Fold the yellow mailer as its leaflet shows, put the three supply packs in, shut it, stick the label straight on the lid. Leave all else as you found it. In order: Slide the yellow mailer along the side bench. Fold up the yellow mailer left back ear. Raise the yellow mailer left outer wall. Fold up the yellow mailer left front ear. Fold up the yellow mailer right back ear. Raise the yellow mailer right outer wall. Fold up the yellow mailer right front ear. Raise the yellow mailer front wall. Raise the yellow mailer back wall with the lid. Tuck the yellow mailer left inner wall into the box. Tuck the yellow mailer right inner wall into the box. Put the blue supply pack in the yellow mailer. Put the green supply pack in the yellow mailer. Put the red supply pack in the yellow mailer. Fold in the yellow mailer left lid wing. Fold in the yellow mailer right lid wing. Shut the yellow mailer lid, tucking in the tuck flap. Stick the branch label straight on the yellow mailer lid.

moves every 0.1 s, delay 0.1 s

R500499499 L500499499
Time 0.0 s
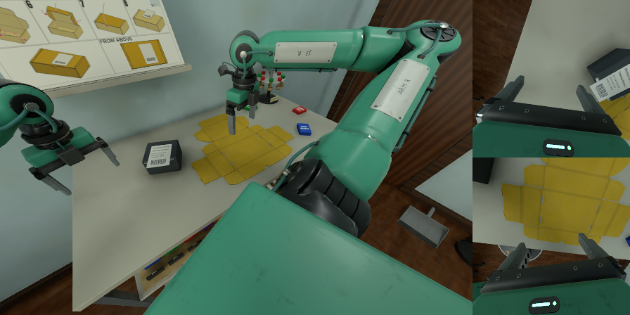C545 R505578367501600500559500581110e596522351 L400588319500600500559500581110e371551233 E446545

B498498499
B493494496
R502499498 B486488493
B479482489
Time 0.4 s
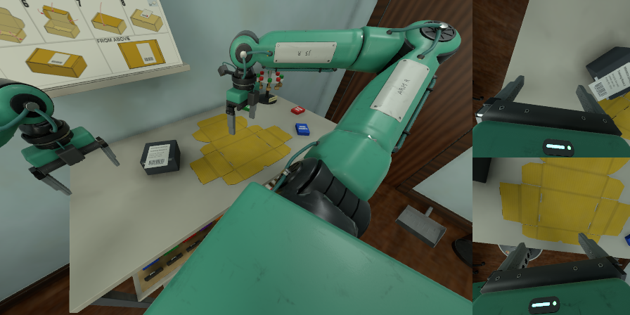C545 R505578367501600499559500581110e596522351 L400588320500600500559500581110e371551233 E446545

B473477485
B467472482
B461467480
R501499499 B456463477
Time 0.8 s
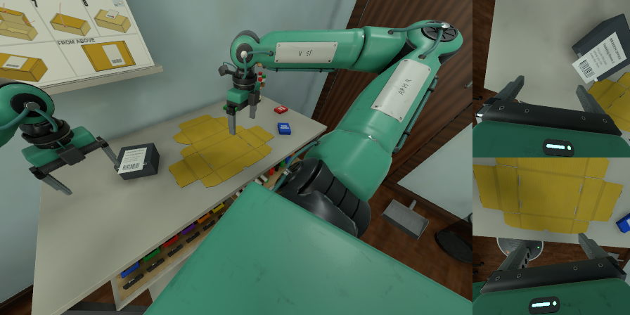C545 R505578367501600499559500581110e593522351 L400588320500600500559500581110e369551232 E446545

B452461474
B450459473
B448457472
B446455471
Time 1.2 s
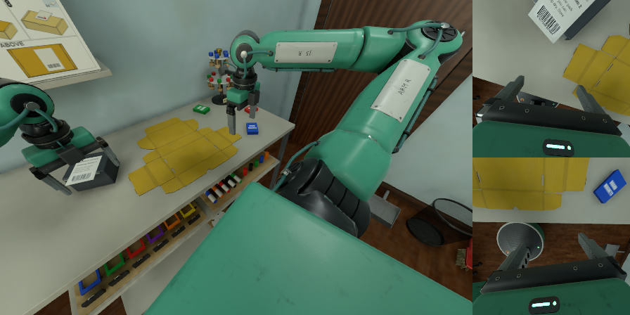C545 R505578367501600499559500581110e591522351 L400588320500600500559500581110e367551232 E446545

B446455471
L501499498 B447456472
B449458473
B451460474
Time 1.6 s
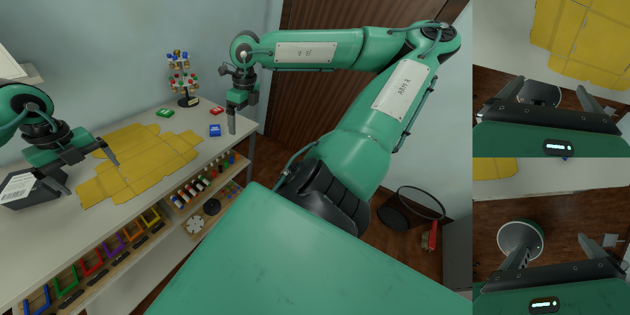C546 R505578367501600499559500581110e591522351 L400588319500600500559500581110e367551231 E446545

B455463476
B460466478
B465470481
B471475484
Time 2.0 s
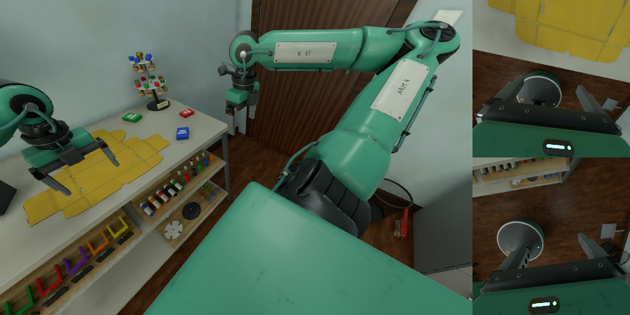C545 R505578367501600499559500581110e592522352 L400588319500600500559500581110e367552232 E446545

B477480488
B484486491
B490492495
hold
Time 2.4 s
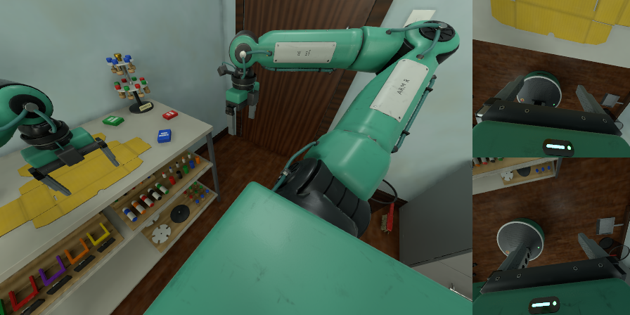C545 R504578367501600499559500581110e594522352 L399588319500600500559500581110e369552233 E446545

hold
hold
hold
hold
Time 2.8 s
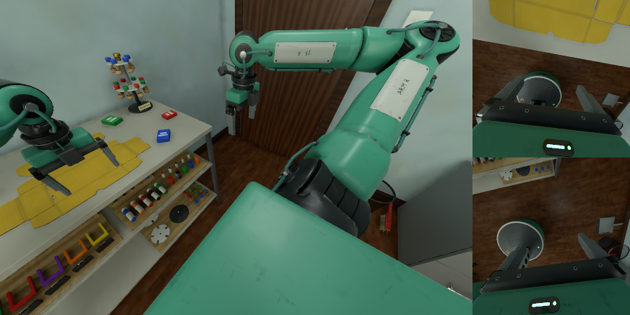C545 R505578367501600499559500581110e596522351 L400588319500600500559500581110e371552233 E446545

hold
hold
hold
E505499
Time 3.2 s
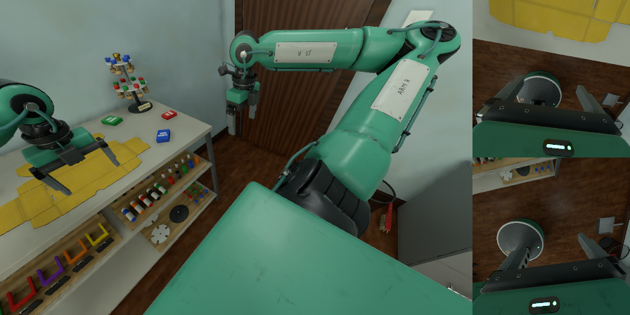C545 R505578367501600499559500581110e596522351 L400588319500600500559500581110e371551233 E446545

E524495
E555490
E590483
E618478
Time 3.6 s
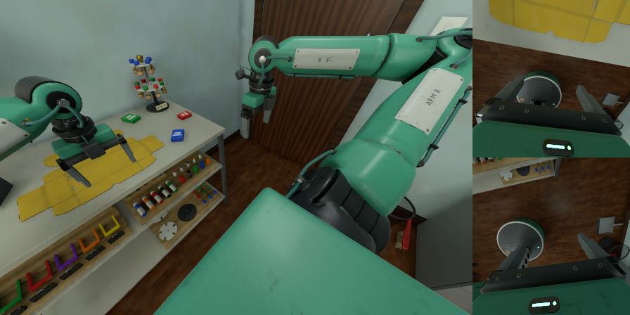C544 R523578365501600499569500572110e611522337 L412589331500600500569500572110e372552250 E453544

E633475
E634475
E620478
E592483
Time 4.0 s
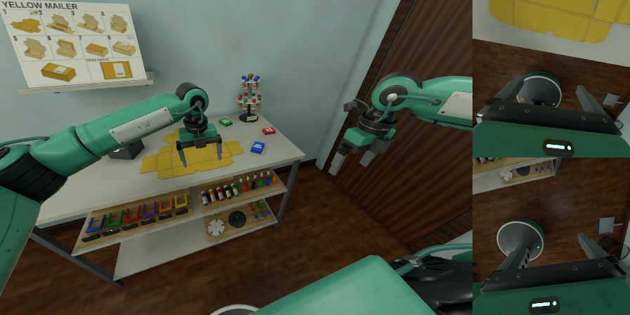C538 R589580331500600499597500525110e649524261 L478591360500600500597500525110e400554312 E485538

E556489
hold
hold
hold
